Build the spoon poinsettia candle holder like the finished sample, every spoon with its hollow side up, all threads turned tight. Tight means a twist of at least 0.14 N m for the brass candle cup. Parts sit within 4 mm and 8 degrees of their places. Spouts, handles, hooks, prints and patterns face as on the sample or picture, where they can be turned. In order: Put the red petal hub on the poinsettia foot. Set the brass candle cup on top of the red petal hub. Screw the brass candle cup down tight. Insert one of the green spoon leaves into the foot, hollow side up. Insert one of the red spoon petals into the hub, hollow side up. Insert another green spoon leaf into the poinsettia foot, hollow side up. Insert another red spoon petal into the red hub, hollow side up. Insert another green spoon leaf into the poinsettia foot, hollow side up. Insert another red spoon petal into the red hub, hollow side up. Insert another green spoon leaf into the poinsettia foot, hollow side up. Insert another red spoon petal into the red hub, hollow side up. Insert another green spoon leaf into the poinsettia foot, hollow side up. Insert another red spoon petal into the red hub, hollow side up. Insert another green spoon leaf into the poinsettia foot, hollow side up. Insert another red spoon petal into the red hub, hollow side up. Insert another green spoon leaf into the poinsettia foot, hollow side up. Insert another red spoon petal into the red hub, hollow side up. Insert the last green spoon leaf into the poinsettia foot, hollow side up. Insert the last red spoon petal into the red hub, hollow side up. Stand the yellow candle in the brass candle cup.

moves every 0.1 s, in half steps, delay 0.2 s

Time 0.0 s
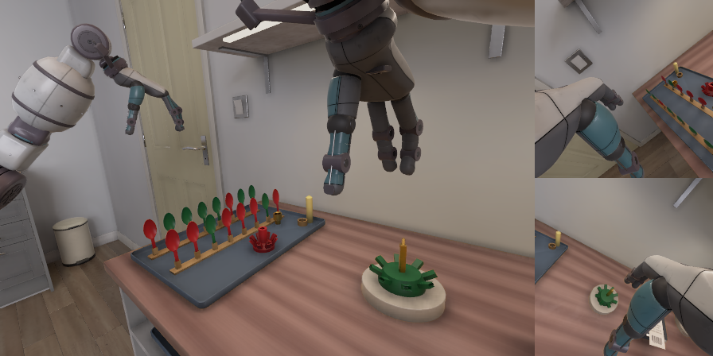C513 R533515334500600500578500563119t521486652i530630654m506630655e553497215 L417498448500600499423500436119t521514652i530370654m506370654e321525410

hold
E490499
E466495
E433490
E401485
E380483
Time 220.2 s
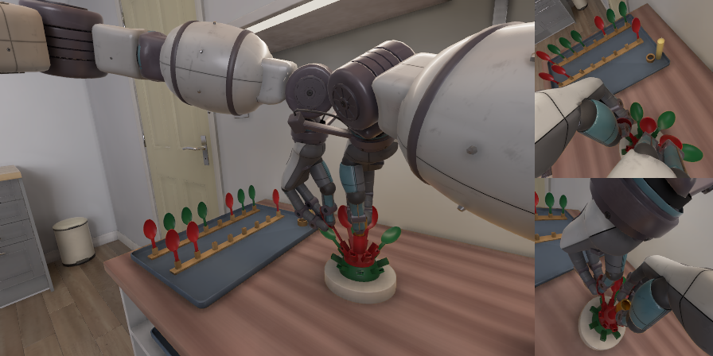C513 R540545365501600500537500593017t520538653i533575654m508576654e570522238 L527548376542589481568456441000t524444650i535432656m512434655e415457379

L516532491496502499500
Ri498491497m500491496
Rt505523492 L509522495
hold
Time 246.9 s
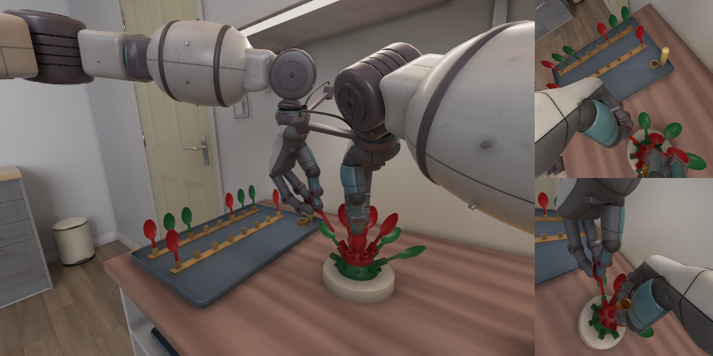C513 R540546366500600500531500595017t522539653i533576654m509576654e571520236 L521541382542587474567451444000t521450652i534438654m508437653e405460381

L508504498499500503500
L516512497499502504500
L519516494499504504500
L515516493
Rt501525491 L509514495
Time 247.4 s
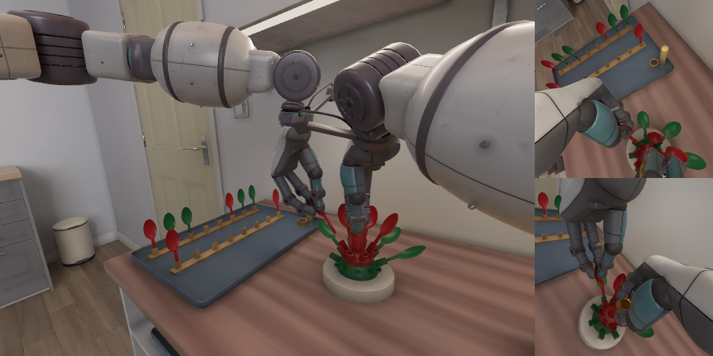C513 R540546366500600500531500595017t522539653i533576654m509576654e571520236 L522543382541587473567451444000t521450652i534438654m508437653e407460381

L506512494500500500500
L504508494
hold
hold
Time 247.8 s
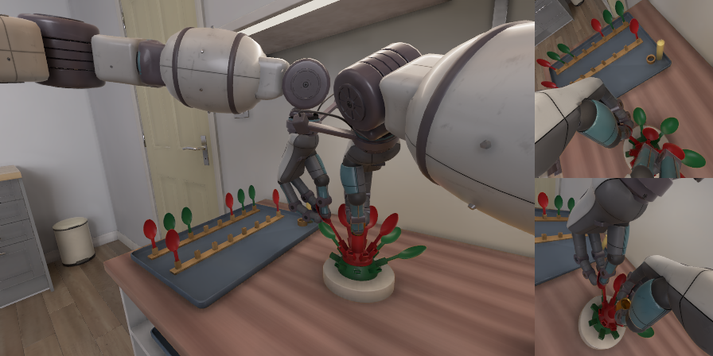C513 R540546366500600500531500595017t522539653i533576653m509576654e571520236 L525546380539588472567452443000t521450652i534438654m508437653e411462381

L499502498
Li495514494m500509496
L501504496
L503508495
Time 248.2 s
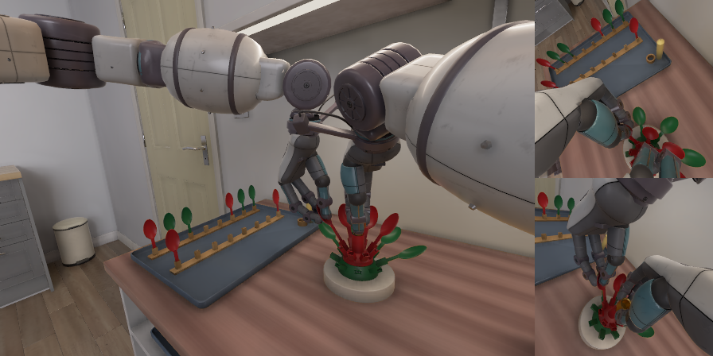C513 R540546366500600500531500595017t521539653i533576653m509576654e571520236 L525546380539588472567452443000t521450652i534438654m508437653e411462381

L504512494
L506514494
L506512494
L506510494
